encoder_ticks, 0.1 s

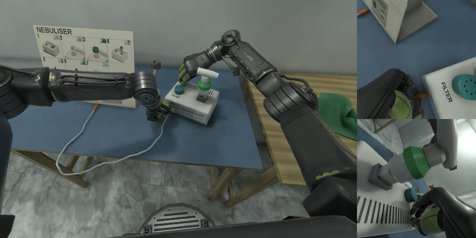R joints 75 20 -57 43 -63 85 70, 608 -76 101, 27 44 -85, -52 81 26, 2, tips 13 39 124, 23 55 125, 6 56 126, -10 40 66, -21 39 60. L joints 95 24 -105 103 74 -66 158, 485 -7 36, 8 -68 -73, -41 -69 60, 1, tips 19 -33 107, 19 -53 110, 7 -45 63, -10 -44 56, -22 -42 50. Torso joints 328. Base. Camera 95 -7 491, 62 -5 -78, -8 -100 0
2905,2273,1396,2535,1333,3015,2843,2,13,39,124,23,55,125,6,56,126,-10,40,66,-21,39,60,3126,2325,853,3223,2889,1297,3847,1,19,-33,107,19,-53,110,7,-45,63,-10,-44,56,-22,-42,50,328,0,0,2048

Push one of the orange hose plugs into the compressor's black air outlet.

2889,2265,1389,2524,1326,3009,2828,6,16,36,125,24,57,125,6,56,125,-10,40,66,-21,39,60,3123,2312,858,3196,2898,1298,3833,0,20,-43,100,22,-37,98,6,-45,63,-10,-44,56,-21,-42,50,328,0,0,2048
